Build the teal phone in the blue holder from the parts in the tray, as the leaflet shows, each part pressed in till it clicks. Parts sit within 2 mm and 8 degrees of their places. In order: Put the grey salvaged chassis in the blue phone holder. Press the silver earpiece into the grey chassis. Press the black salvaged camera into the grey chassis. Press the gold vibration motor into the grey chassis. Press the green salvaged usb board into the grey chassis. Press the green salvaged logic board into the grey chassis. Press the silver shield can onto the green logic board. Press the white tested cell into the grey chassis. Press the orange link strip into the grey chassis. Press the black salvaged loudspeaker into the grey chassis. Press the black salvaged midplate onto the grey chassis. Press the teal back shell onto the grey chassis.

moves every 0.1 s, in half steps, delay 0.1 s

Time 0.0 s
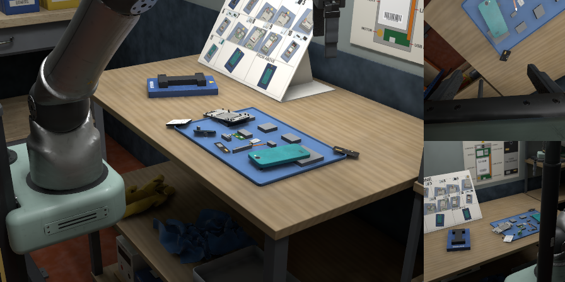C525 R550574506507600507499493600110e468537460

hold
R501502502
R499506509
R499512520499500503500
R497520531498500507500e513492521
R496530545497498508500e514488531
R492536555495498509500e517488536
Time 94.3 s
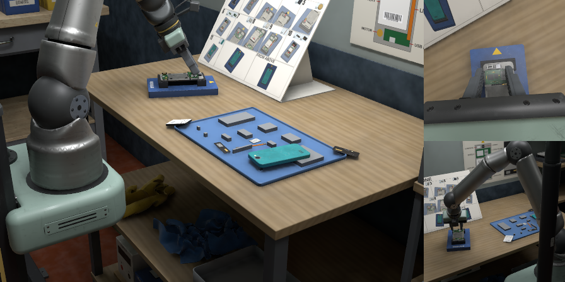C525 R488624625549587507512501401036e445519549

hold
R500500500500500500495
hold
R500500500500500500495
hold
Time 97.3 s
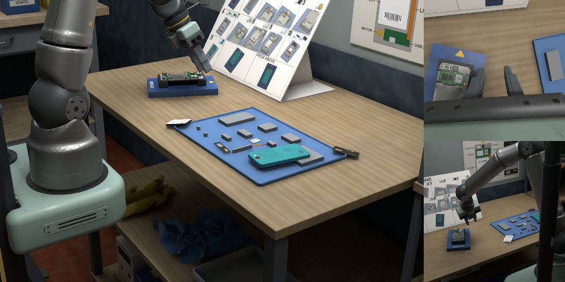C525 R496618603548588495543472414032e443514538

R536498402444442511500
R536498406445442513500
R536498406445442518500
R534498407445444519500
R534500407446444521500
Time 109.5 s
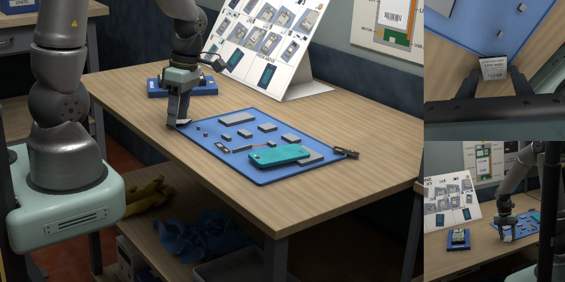C525 R478635559485598490465486407053e440511524

R500500500500500500492
hold
R500500500500500500492
hold
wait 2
R500478500
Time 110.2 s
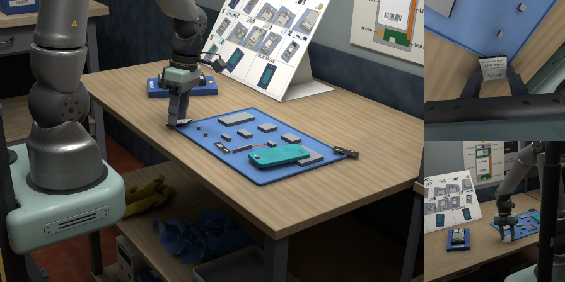C525 R478635559485598490465486407042e440511524

R499456503500498500500
R498442522503494501500
R497438546502488506500
R495452575503484507500
R496472598506480509500
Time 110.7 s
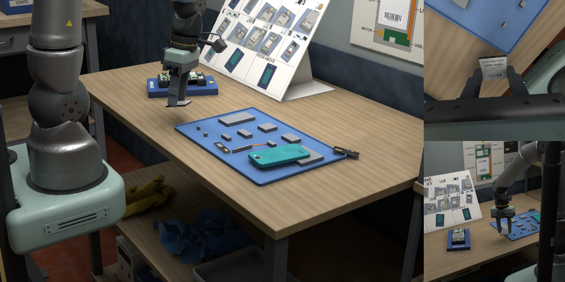C525 R478623565485598491470487406042e435510521

R496488609508476510500
R493498613510474509500
R493502613510474509500
R495502612510474509500
R494500610509476507500
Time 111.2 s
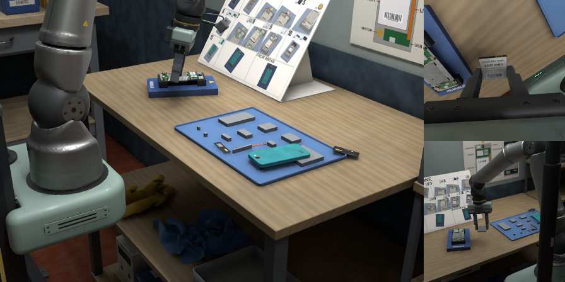C525 R476619594478597493493491401042e446514535

R494502605509480507500
R495506590507484506500
R497512570506488504500
R498522538505492502500
R500530511
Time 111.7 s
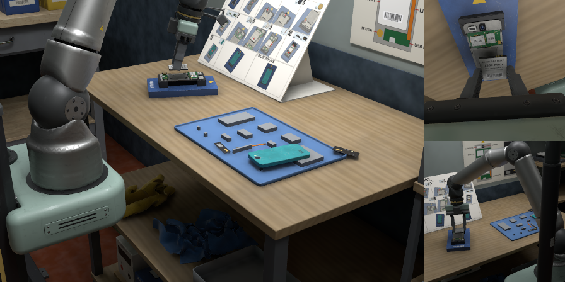C525 R475620620473596495512498401042e456523550

R500520500
hold
hold
R500504500499500498500
R500506500
